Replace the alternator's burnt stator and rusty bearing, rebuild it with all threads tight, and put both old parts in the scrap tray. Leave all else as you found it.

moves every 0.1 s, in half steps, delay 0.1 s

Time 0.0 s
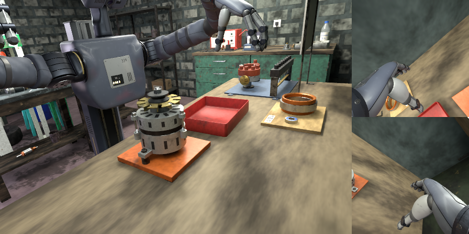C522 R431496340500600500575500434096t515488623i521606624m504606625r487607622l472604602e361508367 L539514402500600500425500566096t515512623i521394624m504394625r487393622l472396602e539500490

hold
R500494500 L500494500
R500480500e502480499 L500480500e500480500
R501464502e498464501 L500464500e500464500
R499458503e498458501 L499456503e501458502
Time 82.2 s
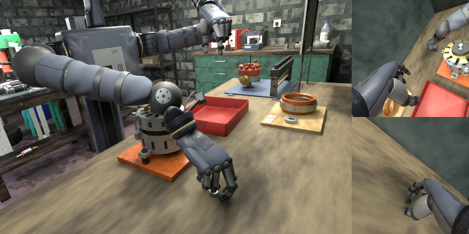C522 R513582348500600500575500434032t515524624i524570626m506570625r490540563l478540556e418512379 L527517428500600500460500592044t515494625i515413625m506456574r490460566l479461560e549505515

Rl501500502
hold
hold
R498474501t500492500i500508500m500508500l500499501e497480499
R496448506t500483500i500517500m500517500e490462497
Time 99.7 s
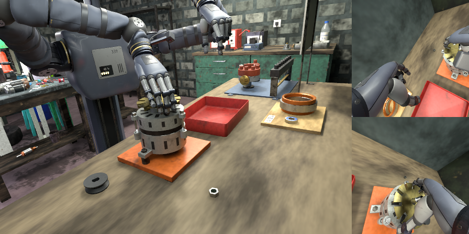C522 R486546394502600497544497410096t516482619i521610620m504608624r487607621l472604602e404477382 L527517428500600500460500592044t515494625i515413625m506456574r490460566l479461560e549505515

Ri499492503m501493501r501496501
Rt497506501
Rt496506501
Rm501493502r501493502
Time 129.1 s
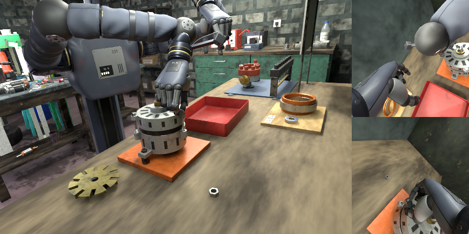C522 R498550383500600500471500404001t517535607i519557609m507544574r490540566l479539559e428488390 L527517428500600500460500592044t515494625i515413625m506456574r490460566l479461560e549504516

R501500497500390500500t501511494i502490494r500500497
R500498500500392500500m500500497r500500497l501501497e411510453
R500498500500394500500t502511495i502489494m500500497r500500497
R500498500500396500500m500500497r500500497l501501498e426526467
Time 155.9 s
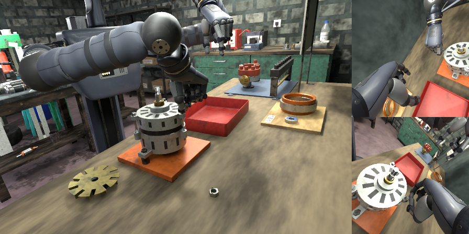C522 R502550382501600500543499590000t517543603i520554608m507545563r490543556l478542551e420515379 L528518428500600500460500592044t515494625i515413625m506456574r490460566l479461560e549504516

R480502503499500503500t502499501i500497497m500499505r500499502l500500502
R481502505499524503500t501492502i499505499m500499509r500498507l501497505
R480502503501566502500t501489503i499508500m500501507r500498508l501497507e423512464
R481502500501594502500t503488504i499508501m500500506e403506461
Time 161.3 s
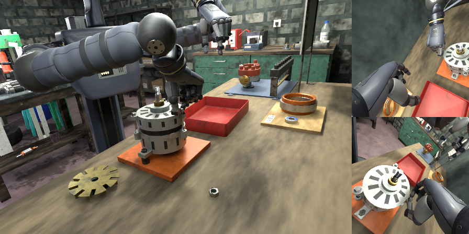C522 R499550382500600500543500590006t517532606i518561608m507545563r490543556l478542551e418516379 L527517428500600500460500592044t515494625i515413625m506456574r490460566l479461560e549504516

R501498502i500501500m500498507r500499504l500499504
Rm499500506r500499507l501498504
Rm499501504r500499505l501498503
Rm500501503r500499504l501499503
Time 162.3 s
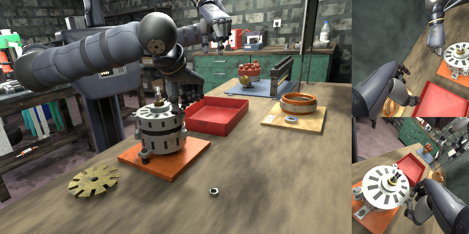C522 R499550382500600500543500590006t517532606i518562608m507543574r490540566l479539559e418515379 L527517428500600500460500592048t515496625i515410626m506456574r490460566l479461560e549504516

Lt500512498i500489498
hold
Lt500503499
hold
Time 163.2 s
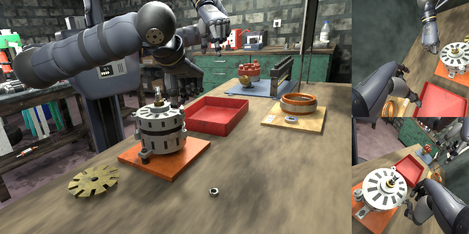C522 R499544382500600500544500590005t517532606i518562608m507543574r490540566l478539559e418513379 L524518427500600500469500595055t515500625i515404626m506456574r490460566l479461560e549504515

R487478492500528500500 L475510490500530500500i500510489
R487486492500534500500e456490480 L475510490500528500500t500501497i501512483
R487492494500538500500 L475512490498528501500t500496493i501510488
R485494495502538499500 L476512492498530501500t501490486i502510494
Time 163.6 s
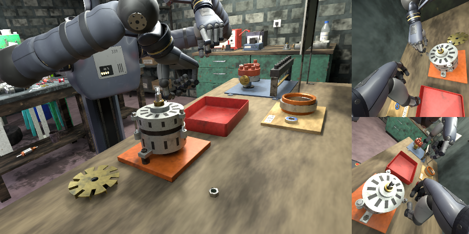C522 R496539380500600500562501578005t517532606i518562608m507543574r490540566l478539559e411511376 L519520425500600500491500600042t515496624i516421611m506456574r490460566l479461560e549507514

R485496495502538499500 L476512492500530500500t501489484i501510499
R485496493500538500500 L478510491500528500500t501490488i502512500
R484496491500536500500 L477510489500528500500t501491495i501505500
R484496491500536500500 L478512491500530500500t501490498i501506499
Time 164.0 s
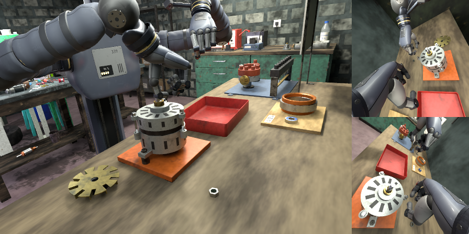C522 R493539379500600500582500557005t517532606i518562608m507543574r490540566l478539559e401511372 L514523423500600500513500599021t517482607i518435608m506456574r490460566l479461560e549510512

R485498493500538500500 L476512492501530502500t501490500i500503500
R485498493500538500500e459486493 L476512492501528502500t501492500
R483496493500538500500 L478510491500528500500t500500499i500502499
R483496493500538500500 L476512492500530500500t500498498i501507497m500500498r500500498l500500498
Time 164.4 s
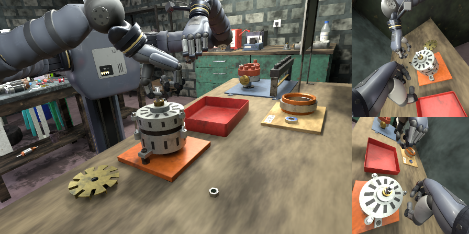C522 R490538377500600500595500531005t517532606i518562608m507543574r490540566l478539559e392509370 L509526420500600500535500594008t518471607i518438608m506456574r490460566l479461560e549512508

R483498495500538500500 L476512492500530500500t500498500i500501500m500500501r500500499l501500500
R484498497500538500500 L477510489500528500500i499498501m500500501
R485498499500536500500 L477512489500528500500t500498499i499500500m500500501l500500501
R484498497500536500500 L478512491500528500500t500499500i500499500r500500501
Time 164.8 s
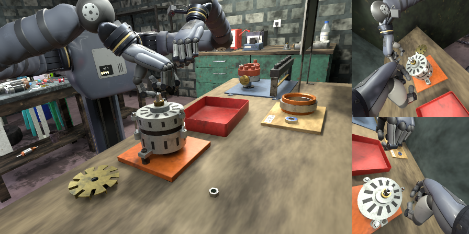C522 R486538376500600500600500503005t517532606i518562608m507543574r490540566l478539559e385507369 L504528418500600500555500584006t518469606i518439608m506456574r490460565l479461559e548515503

R485498499500538500500e484482502 L476510492500528500500
R484500502500538500500e482478502 L476510492500530500500i500498501
R484498504500538500500e488484502 L478512491500530500500
R484498504500538500500e494486502 L478512491500528500500
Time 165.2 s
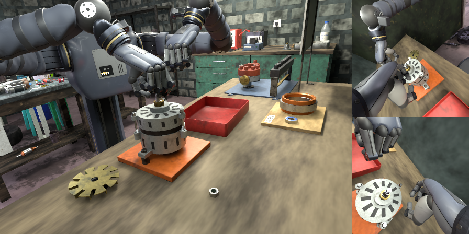C522 R482537376500600500597500475005t517532606i518562608m507543574r490540566l478539559e381503370 L499531416500600500572500569005t518468606i518439608m506456574r490460566l479461560e546517496

R484500504500538500500 L476512492500528500500
R484500504500538500500 L476510492500528500500
R485502505500538500500 L476512492500530500500
R484502508500538500500 L477512489500530500500
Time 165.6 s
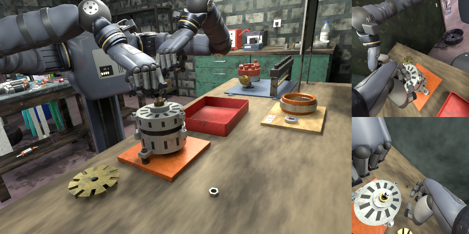C522 R479537377500600500585499448005t517532606i518562608m507543574r490540566l478539559e380500370 L493533414500600500585500552006t518468606i518438608m506456574r490460566l479461560e544519490

R484500510501538502500 L480512490500528500500e485504469
R485500512501536502500 L480512492500528500500e486504473
R485502512500536500500 L481516494500528500500e487504477
R485502512500538500500 L483520493500526500500
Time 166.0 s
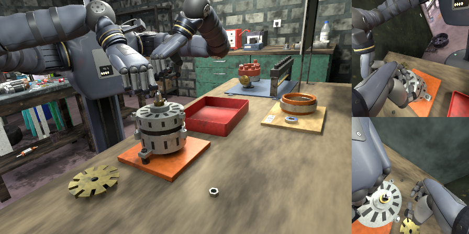C522 R475538379500600500568500426005t517532606i518562608m507543574r490540566l478539559e382498370 L489536412500600500595500532006t518468606i518438608m506456574r490460566l479461560e540520483

R485500512500538500500 L485526495500518500500
R486502514500538500500 L490536495
R486502514501538502500e525484506 L495530498
R486502514501538502500e528484507
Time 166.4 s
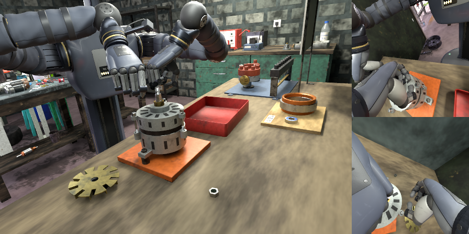C522 R472538382501600500543500410005t517532606i518562608m507543574r490540566l478539559e386496371 L486543411500600500598500521006t518468606i518438608m506456574r490460566l479461560e538523480

R485502512500538500500e526484508
R487504511500536500500e525474510
R486506509501536502500e525458516
R489506510501538502500e525450521
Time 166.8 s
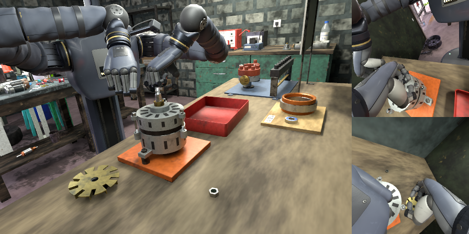C522 R469539384500600500517500401005t517532606i518562608m507543574r490540566l478539559e392492373 L486543411500600500598500522006t518468606i518438608m506456574r490460566l479461560e538524480

R491514510500530500500e519458518
R490524508500518500500e512480510
R491522505e505496502
R496512501500502500500
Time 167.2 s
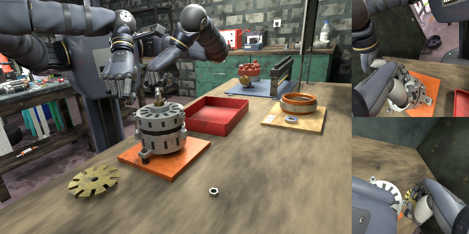C522 R467543386500600500497500400005t517532606i518562608m507543574r490540566l478539559e396484376 L486543411500600500598500522006t518468606i518438608m506456574r490460566l479461560e538524480

hold
hold
R500500500500498500500 L500502500500504500500
R500508500500486500500 L500510500500516500500
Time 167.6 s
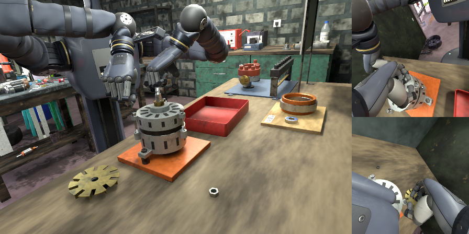C522 R467544386500600500497500400005t517532606i518562608m507543574r490540566l478539559e396484376 L486543411500600500598500521006t518468606i518438608m506456574r490460566l479461560e538524480

R500518500500474500500 L498518501500528500500
R499522498500468500500 L497522499500534500500
R499522498500468500500 L497522499500536500500
R500520500500468500500 L498522501500536500500
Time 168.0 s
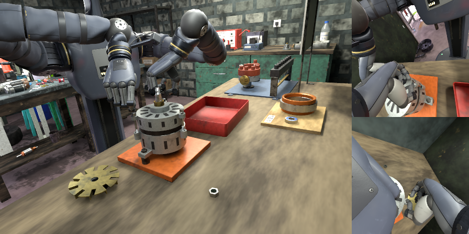C522 R467547386500600500516500401005t517532606i518562608m507543574r490540566l478539559e392486375 L486547411500600500600500500006t518468606i518438608m506456574r490460566l479461560e536526477

R500520500500470500500 L500520500500532500500
R498512501500482500500 L500510500500520500500
hold
hold
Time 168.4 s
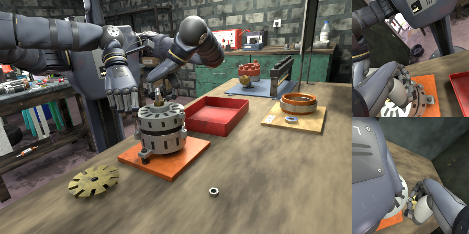C522 R466551386500600500533500406005t517532606i518562608m507543574r490540566l478539559e387489373 L486551411500600500598500481006t518468606i518438608m506456574r490460566l479461560e533527473

L501500502
hold
hold
Rt500505500i500495500 Lt500495500i500505500
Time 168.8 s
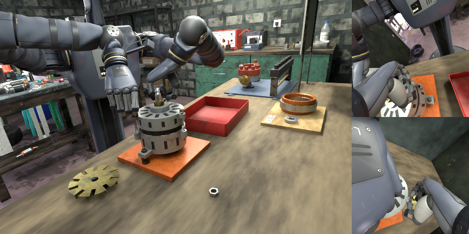C522 R467551386500600500533500406005t517532606i518562608m507543574r490540566l478539559e387489373 L486551411500600500598500481006t518468606i518438608m506456574r490460566l479461560e533527473

hold
Ri500495500 Li501505500
Ri500500499 Lt500503500
Rt501505496i502492495m500500499r500500499l500501499 Lt501494496i502508495m500500499r500500498l500500499
Rt502514491i503484489m500500497r500500497l501501498 Lt502485490i503516489m500500497r500500497l501500497
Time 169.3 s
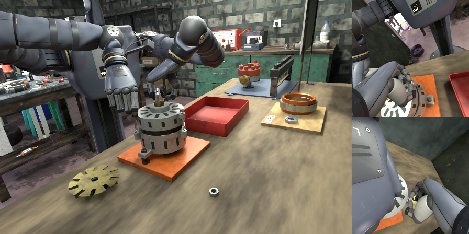C522 R467550386500600500533500405000t517537606i518558608m507543574r490540566l478539559e387489373 L486550411500600500598500481001t518465606i519443609m506457574r490460566l479461560e533527473

Rt503520486i505478484l501501497 Lt503479486i504520484r500500497
Rm500500497r500500497 Lm500500497r500500497l501499497
Rt503521486i504477484m500500497r500500497l500500498 Lt503478485i505522483m500500497r500500497
Ri505477483m500500497r500500497l500500498 Lm500500497r500500497l500500498
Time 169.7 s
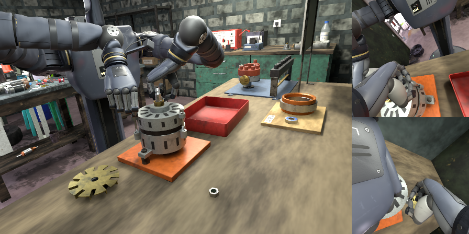C522 R467550386500600500533500405000t517537606i519558608m507544571r490540563l479540556e387489373 L486551411500600500598500481000t518464606i519443608m506456570r490460562l479460556e533527473

Rm500500497r500500497l500500498 Lm500500497r500500497l500500498
R501502502m500500497r500500497l500501498
Lm500500497r500499497l500499498
R501502502500484500500m500500497r500501497l500501498 L500500500500484500500
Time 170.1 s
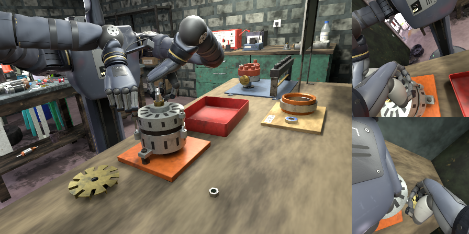C522 R467550386500600500533500405000t517537606i518557609m507544567r490540559l478540553e387489373 L486550411500600500598500481000t517464606i519443608m506456567r490460559l479460554e533527473

R503502501500456500500e458506496 L501500497500456500500m500500497l500499498
R504502501502436499500 L503500497500438500500m500499498r499499499e532500548
R505502502500430500500m500501498r499501499l500501499 L503502497500432500500
R505502502500446500500 L503502497501446502500
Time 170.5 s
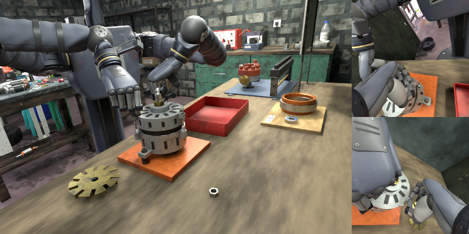C522 R467550385500600500562500422000t519537606i518557609m507544564r490541557l478541552e379491372 L486550411501600500599499515000t517464606i519444608m506456563r490459557l478459552e536528478

R506502504500472500500 L504502499499474503500m500499499r500498499l500499499
hold
L502502499500498500500
hold
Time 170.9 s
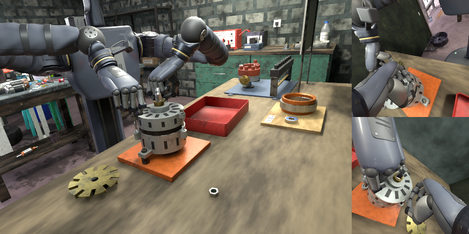C522 R467550385500600500575500434000t519537606i518557609m507545563r490542556l478542551e373493372 L486550411500600500594500533000t517464606i519444608m506455562r490457556l478458551e540528484

hold
R504502505500484500500 L502502499500486500500t502488493i503512492
R506502504500470500500 L503502501500472500500t499500500i500501500
R506502504500466500500 L503502501500466500500t500502500i500499500
